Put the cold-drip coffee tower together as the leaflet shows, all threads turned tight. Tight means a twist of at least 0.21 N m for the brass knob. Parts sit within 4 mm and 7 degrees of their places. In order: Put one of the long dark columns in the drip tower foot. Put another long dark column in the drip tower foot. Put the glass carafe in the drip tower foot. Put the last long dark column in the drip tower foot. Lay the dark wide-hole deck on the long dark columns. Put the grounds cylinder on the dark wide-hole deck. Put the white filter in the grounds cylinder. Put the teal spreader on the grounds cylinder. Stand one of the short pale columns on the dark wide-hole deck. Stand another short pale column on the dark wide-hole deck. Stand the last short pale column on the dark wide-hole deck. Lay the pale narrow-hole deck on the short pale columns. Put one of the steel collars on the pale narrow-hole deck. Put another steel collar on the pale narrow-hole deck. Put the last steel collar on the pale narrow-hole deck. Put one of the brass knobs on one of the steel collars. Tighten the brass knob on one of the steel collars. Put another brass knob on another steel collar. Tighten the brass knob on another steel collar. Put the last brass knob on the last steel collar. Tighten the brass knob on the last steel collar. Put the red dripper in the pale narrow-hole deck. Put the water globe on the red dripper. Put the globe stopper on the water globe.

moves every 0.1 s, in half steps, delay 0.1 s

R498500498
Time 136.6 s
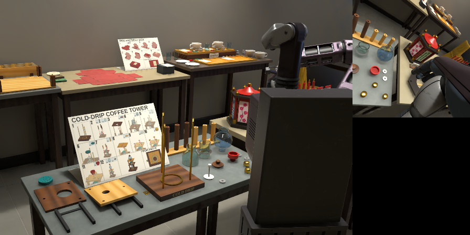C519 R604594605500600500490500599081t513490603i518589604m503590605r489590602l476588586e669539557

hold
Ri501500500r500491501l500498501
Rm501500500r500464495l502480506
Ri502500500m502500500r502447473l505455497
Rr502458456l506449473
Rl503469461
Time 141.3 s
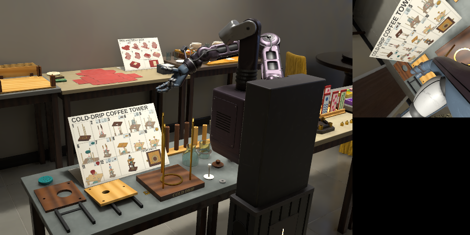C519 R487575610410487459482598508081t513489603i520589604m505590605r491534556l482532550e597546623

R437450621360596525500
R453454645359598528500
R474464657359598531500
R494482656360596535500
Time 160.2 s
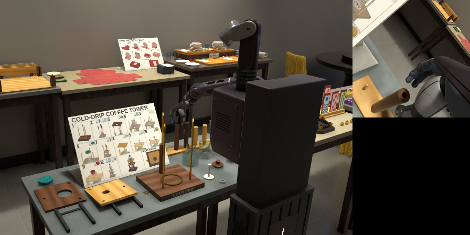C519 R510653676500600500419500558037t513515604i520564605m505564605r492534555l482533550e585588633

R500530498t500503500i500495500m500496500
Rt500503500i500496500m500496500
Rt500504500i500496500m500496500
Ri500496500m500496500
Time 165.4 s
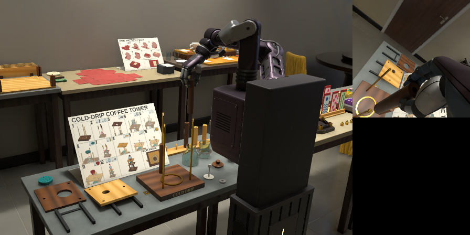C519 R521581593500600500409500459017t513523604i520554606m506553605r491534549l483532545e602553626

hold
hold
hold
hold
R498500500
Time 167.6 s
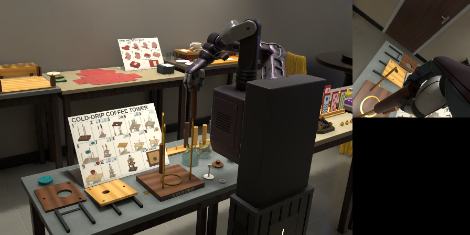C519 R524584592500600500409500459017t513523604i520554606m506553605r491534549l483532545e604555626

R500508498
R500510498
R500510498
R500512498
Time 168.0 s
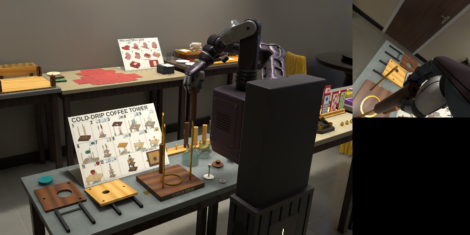C519 R524586592500600500409500459017t513523604i520554606m506553605r491534549l483532545e605556626

R498512498
R498508498
hold
hold
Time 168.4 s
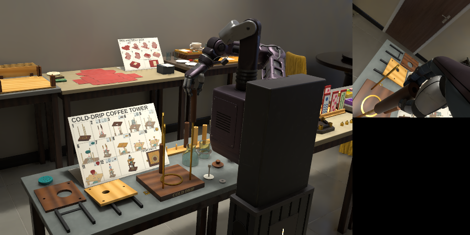C519 R524588592500600500409500459017t513523604i520554606m506553605r491534549l483532545e605557627

hold
R502526500496498501500t500504499i500497499r500499506l500501504e511512502
R505552503490498502500t500507499i500495499m500496499r500500503l500501502
R503572508477500494500r500501500l500501500
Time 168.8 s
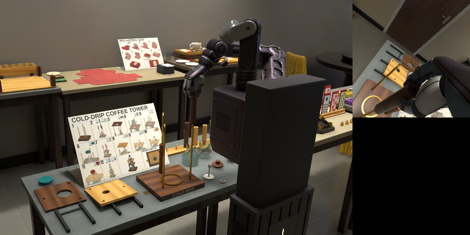C519 R524593592500600497409498458017t513523604i520553606m506552605r492534553l482533548e606560627

R499578508465500486500r500500498
R495578505458500481500r500500498l500500498
R494578503458498481500t502508498m499498499r500500498
R496580503469498485500e486558511
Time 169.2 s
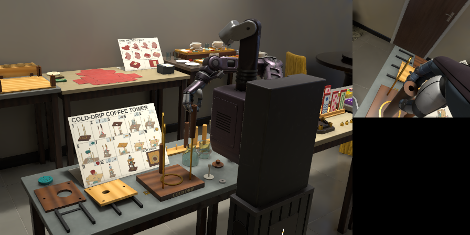C519 R524607593509596474409497459017t512523604i520553606m506552605r492534551l482533546e605570630

R498588502478500490500m500497499r500501498l500501499e493554507
R500590500489500494500t502509498i499494498e497548505
R500592498t502510498m500496499r500501498l500501498e494546503
R499592496t502510497m500496498e496544501
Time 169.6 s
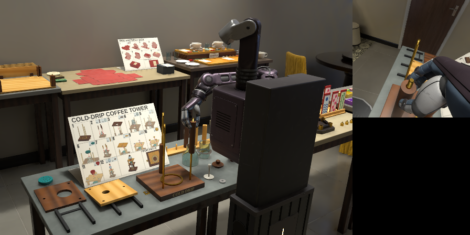C519 R524627593516590460409497458016t513524604i521553606m505552605r492535548l482534544e603583632

R499592496e498542500
R502586498r500501499l500501499e496540499
R502578498i498493498e498536498
R500564498
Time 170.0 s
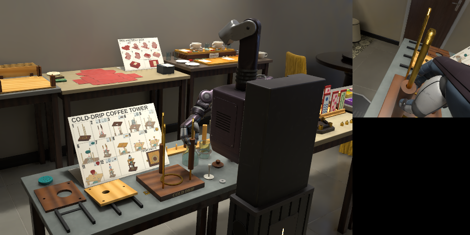C519 R524643593516590460409497458016t513524604i521553606m505553605r492536547l481535543e602590632

R500550498
R500536498
R499526496
R499514496
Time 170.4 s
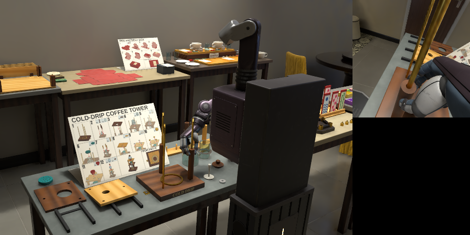C519 R524653593515591461409497458016t513524604i520553606m505552605r492536547l481535543e600596632

Rt502507498i499495498m500497499
hold
Rt502507499r500500501l501500501
hold
R502500498500502500500t501504500i500497500m500499500
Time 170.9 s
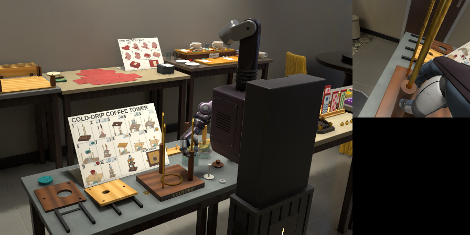C519 R524654593515591461409498458017t513523604i520554605m505552605r492536547l482535543e600597631

Rt500500499i500500501m500499500r500500499l499500499
R500500498500502500500t500498500i500502500m500502500
Rt500496500i500504500m500504500
Rt500489500i500512499m500513500r500500501l500500501
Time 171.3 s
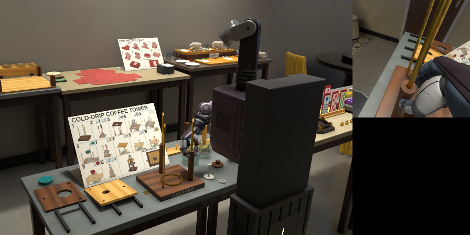C519 R524654593515591461409497460020t513522604i520555606m505554605r492536547l481535543e601597631

Rt500489500i500512499m500514500r500499504l501498504
Rt500492500m500510500r500499503l501499503
Rr500498505l501499504
Ri500501500r500500503
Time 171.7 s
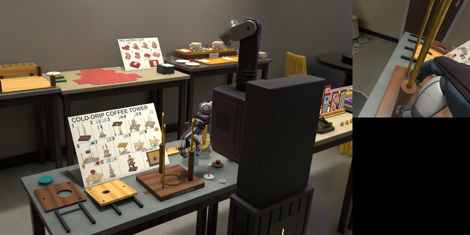C519 R524654593515591460409497460042t513512604i520567605m505567605r492535550l482534546e601597631

R498496500t500495500i500504500m500504500r500501503l500500502
R492484514t500488500i500512500m500512500r500500502l500500501
R487470529502500502500l500500501
R484458533511500504500t500493500
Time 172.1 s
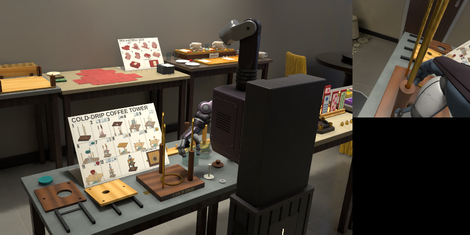C519 R524652595515591461409497460059t513503605i520576605m505575605r492535554l482534548e600595632

R485448529522502510500r500499501l500500501
R489440518537502516500l501499501e517440503
R497438505546502520500
R500442498542500519500
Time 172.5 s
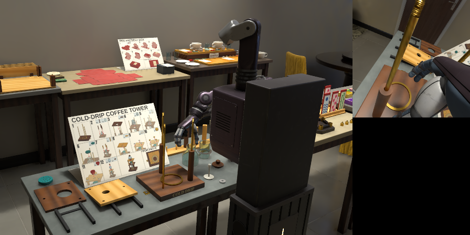C519 R521641601507597478408497460068t512499604i520580605m505580605r492534555l482533550e603585632

R500446498533502514500
R500454512518504507500
R503466530507508503500
R509490559502514500500
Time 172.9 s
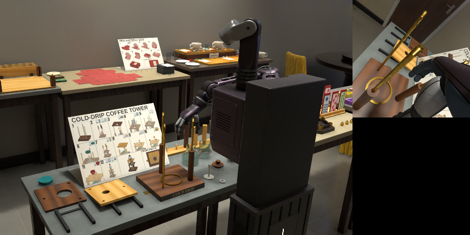C519 R521631604498600498408497461068t512499604i520580605m505580605r492533555l482533550e606579631

R514514587502520498500
R517536605502524498500e525512493
R516550611502526498500e520520496
R515562607502526498500e512528500
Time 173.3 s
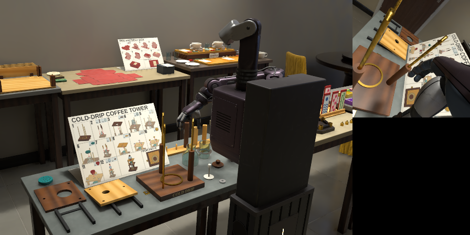C519 R523634619499600498404498473068t512499604i520580605m505580605r492533555l482533550e611580630

R514570599504524497500e502530500
R513576581504518499500
R508570557502514500500
R503560530502508500500
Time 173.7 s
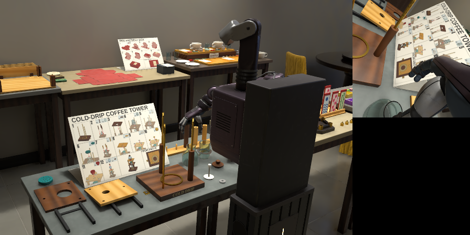C519 R526647639500600499401500489068t512499604i520580605m505580605r492533555l482533550e612586630

R500546510
R500524500
R500508498
hold
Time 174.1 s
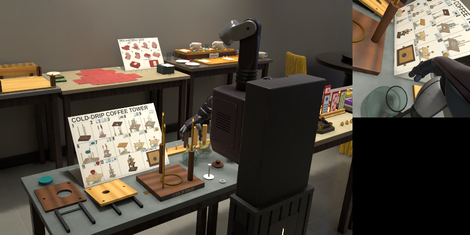C519 R527657644500600500400500492068t512499604i520580605m505580605r492533555l482533550e610591630

hold
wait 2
R499524496t500505500i500493500m500495500
R497548496
R497556496t500505500i500494500m500495500
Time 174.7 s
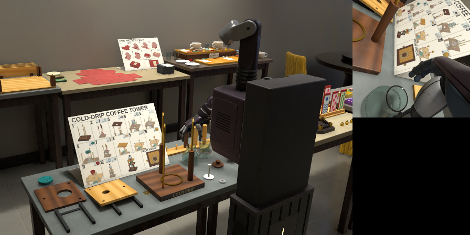C519 R527660643500600500400500492062t513501605i520576605m505577605r492533555l482533550e609594630

R498544498t500505500i500494500m500495500
R500526498t500505500i500494500m500495500
Rt500505500i500494500m500495500
Rt500504500i500495500m500495500
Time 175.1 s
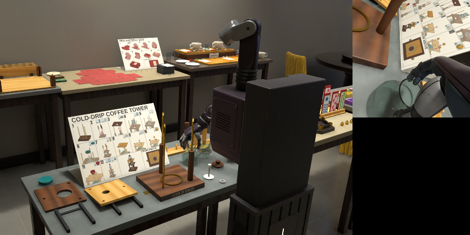C519 R527668644500600500400500492050t513507604i520568605m505571605r492533555l482533550e608597630

Rt500504500i500495500m500495500
Rt500504500i500495500m500495500
Rt499500500i500501500m500495500
Rt500499500i500501500m500495500
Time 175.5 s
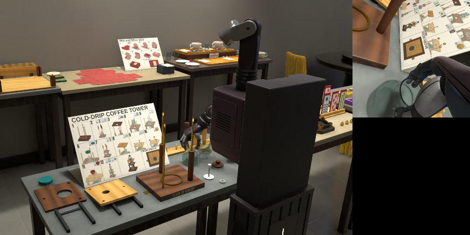C519 R527668644500600500400500492041t513510605i520564605m505565605r492533555l482533550e608597630

Rt500501500i500499500m500499500
Rt501509499i499496500m500498499r500500499
Rt501515498i499493499m500496498r500500498l500500498
Rt501517498i499493499m500494498r500500497
Rt501515498i499492499m500493498l501500498
Rt501516498i499491499m500492499r500500498l501500498
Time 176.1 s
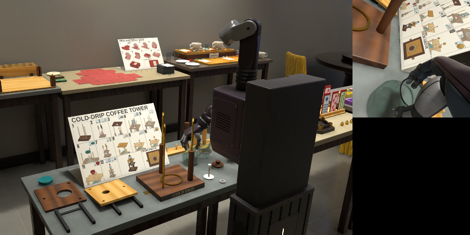C519 R527668644500600500400500492039t513512604i520563605m505564605r492533553l483533548e608597630

R499484496500498500500r500500498e500486502
R499456494500494500500m500492498r500500498l500500498
R496436489500482500500
R492434477500462500500r500500498l500500498
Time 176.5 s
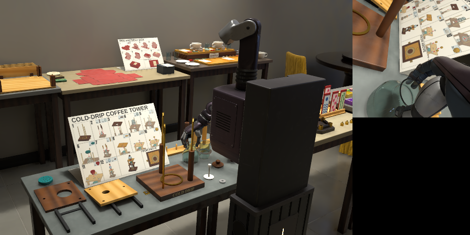C519 R527663643500600500401500489039t513512605i520563606m506563605r492533551l483533546e608595630

R490446467500446500500
R489460463500438500500
R489470461500436500500r499501499l500501499
R486476458500436500500e459498507
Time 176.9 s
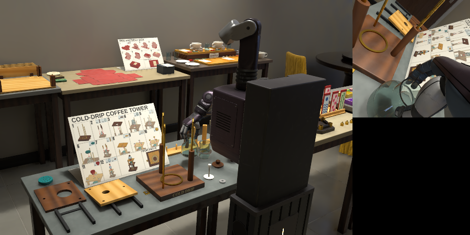C519 R525652636500600500414500449039t513512605i520563606m506563605r492533549l483533544e605593631

R483480450500436498500e454498506
R479484439500438498500e448500505
R470486426500444500500r500501499l500501499e446500504
R464486413500454500500e446494504
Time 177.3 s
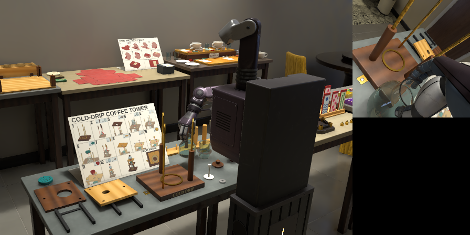C519 R520649624500600500444500417039t513512605i520563606m506563605r491534548l482534543e594593632

R461490409500468500500
R461496409500484500500
R460498414500494500500
R460506416
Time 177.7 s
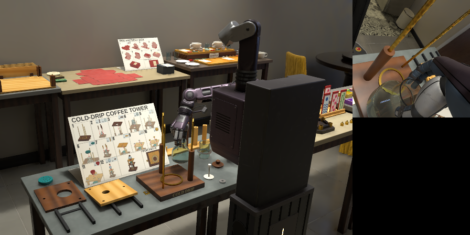C519 R512648607500600500457500410039t513512605i520563606m506563605r492535548l482535543e584593632

R461514420e450504493
R464526425e456508492
R473534442
R486542466
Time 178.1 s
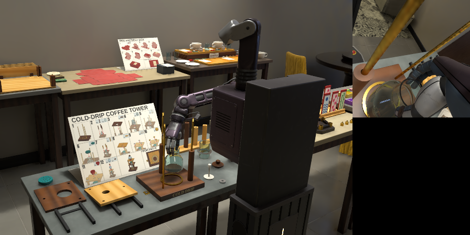C519 R505653592500600500457500410039t513512605i520563606m506563605r492535548l482535543e575595631

R496534487
hold
hold
R500498498
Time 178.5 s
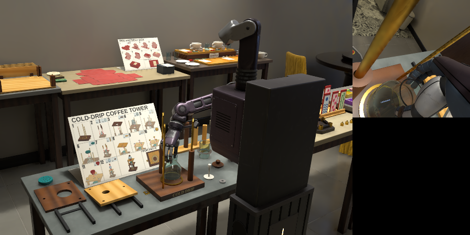C519 R505658591500600500457500410039t513512605i520563606m506563605r492535548l482535543e574598630

hold
hold
R499502496
R501506494
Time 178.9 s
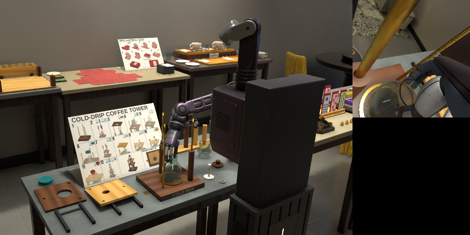C519 R505658591500600500457500410039t513512605i520563606m506563605r492535548l482535543e574598630

R501508494
R499508496
R499510496
R499512496
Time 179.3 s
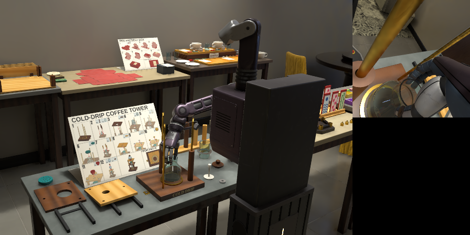C519 R505660591500600500457500410039t513512605i520563606m506563605r492535548l482535543e574599630

R500510498
R500510498
hold
hold
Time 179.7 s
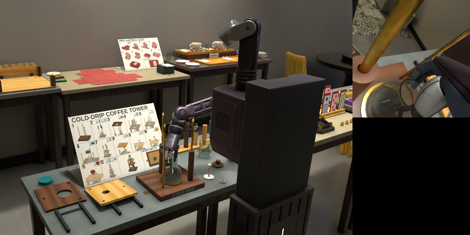C519 R505662590500600500457500410038t512511605i520562606m506563605r492535548l482535543e574600629

R500498498
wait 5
R500500498500502500500t500510499i500495499m500496499
R500500498500504500500t500502500i500499500m500499500
Rt500498500i500502500m500502500
R500500498500504500500t500496500i500504500m500504500
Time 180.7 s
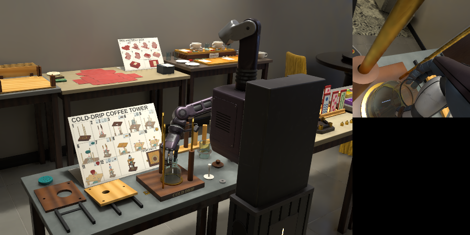C519 R505662590500600500456500410040t512510605i520563606m506564605r492535548l482535543e574600630

Rt501493500i500510500m500509500r500500501l500500501
R499498496500504500500t501488500i500515500m500514500l501498502
R499482496t500492500i500511500m500511500r500499505l500499504
R500466498t500497500r500499504l500499503
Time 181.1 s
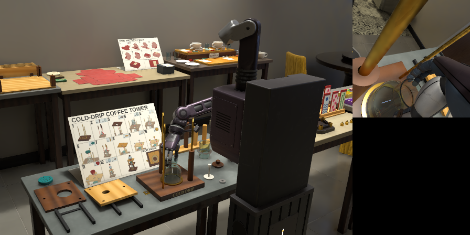C519 R505662590500600500453500412062t513501605i520576606m506575605r492535549l482533544e575600630

R500462498
R500468498r500500502l500500503
R500480498
Rr500500502
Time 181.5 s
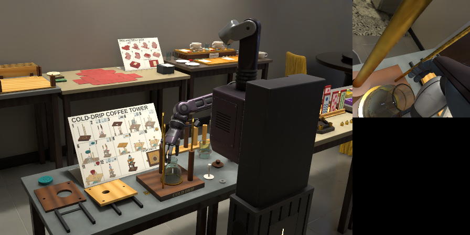C519 R505655590500600500453500412066t513500605i520578606m506579605r492534553l482533548e575596631

Rr500500502
Rl501500501
hold
R500486500t500510500i500491500m500495500
R503462506500504500500
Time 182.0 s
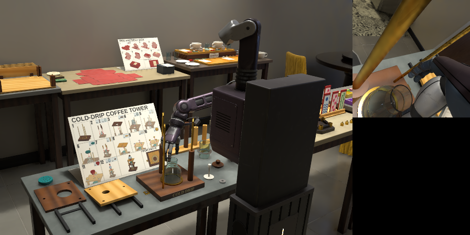C519 R505654591500600500453500412062t513502605i520576606m506578605r492534555l482533550e575596631

R515444528502518500500i500497500m500495500
R535438561502536500500t500502500i500497500m500495500e572454514
R549446591500550500500t500498500i500501500m500498500e597456511
R554456608500558500500t500503500i500498500m500498500e606464503
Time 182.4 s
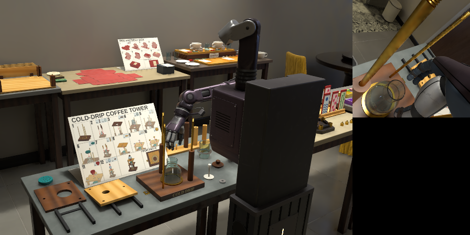C519 R510643599500600500439500421049t513509605i520571606m506572605r492534555l482533550e583590632

R549468611500562500500t500501500m500498500e599474496
R543474614500564500500t500504500m500497500
R535480616500562500500t500499500i500501500m500499500
R532482618502562500500t500505499i500497499m500497499
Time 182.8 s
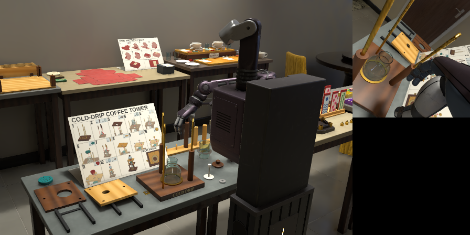C519 R521637626500600500409499459046t513511605i520570606m506569605r492534555l482533550e606584632

R523488618502562500500t500499500i500499500m500499500
R517492619502562500500t500498500
R510496620500562500500i500501500m500501500e498490500
R504498621502562500500m500501500e486486502
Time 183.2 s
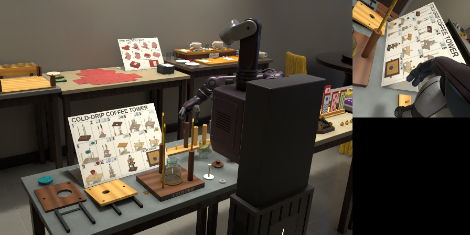C519 R525635650500600499400500501046t513510605i520569606m506568605r492534555l482533550e610582631

R498502622502564500500
R491508621502562498500
R486516614502558500500
R483526599502548500500
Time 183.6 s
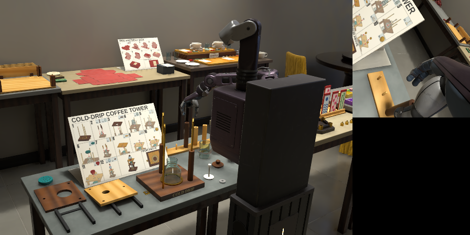C519 R524636675500600499410500543047t513510605i520569605m506569605r492534555l482533550e601582632

R486534570502534500500
R490540536502518500500
R496534509504508499500
hold
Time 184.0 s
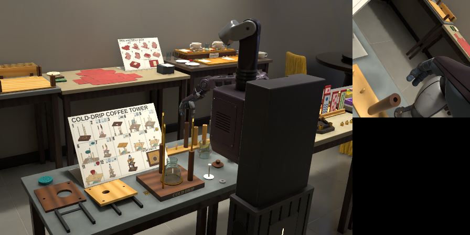C519 R522644685500600500418500558047t513510605i520569605m506569605r492534555l482533550e594586633

R499504496
hold
hold
hold
